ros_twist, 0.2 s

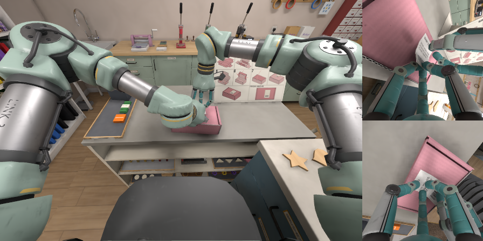R 548 -90 957, -4 1 -100, -100 8 4, 14, tips 0 -15 147, 13 7 147, -13 7 146. L 489 -81 949, 64 -39 -66, 69 -6 72, 0, tips 0 9 146, 5 -2 146, -6 -3 146. Base. Head 0 45. Camera 108 -1 1299, 70 0 -71, 0 -100 0

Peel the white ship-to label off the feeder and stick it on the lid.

right_twist: {linear: {x: -0.004, y: 0.000, z: -0.047}, angular: {x: 0.00, y: -0.04, z: 0.00}}
right_gripper: {position: 0.014}
right_thumb: {thumb_x: 0.000, thumb_y: 0.000, thumb_z: 0.000}
right_index: {index_x: 0.000, index_y: 0.000, index_z: 0.000}
right_middle: {middle_x: 0.000, middle_y: 0.000, middle_z: 0.000}
left_twist: {linear: {x: 0.000, y: 0.000, z: 0.000}, angular: {x: 0.00, y: 0.00, z: 0.00}}
left_gripper: {position: 0.009}
left_thumb: {thumb_x: 0.000, thumb_y: 0.000, thumb_z: 0.000}
left_index: {index_x: 0.000, index_y: 0.000, index_z: 0.000}
left_middle: {middle_x: 0.000, middle_y: 0.000, middle_z: 0.000}
cmd_vel: {linear: {x: 0.000, y: 0.000}, angular: {z: 0.00}}
head: {pan: 0.00, tilt: 0.00}
